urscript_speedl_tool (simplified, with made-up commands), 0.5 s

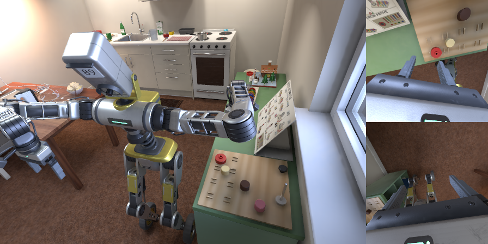R -544 525 479, 0 100 0, -95 0 32, 110. L 190 608 763, 0 100 0, -73 0 -68, 55. Base. Camera 831, -6 59 81, 100 10 0

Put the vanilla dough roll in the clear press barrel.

right: speedl(in_tool([0.000, 0.000, 0.000, 0.00, 0.00, 0.00]), a=5)
right: rq_move(0)
left: speedl(in_tool([0.000, 0.000, 0.000, 0.00, 0.00, 0.00]), a=5)
left: rq_move(128)
set_base([0.138, 0.000, 0.000])
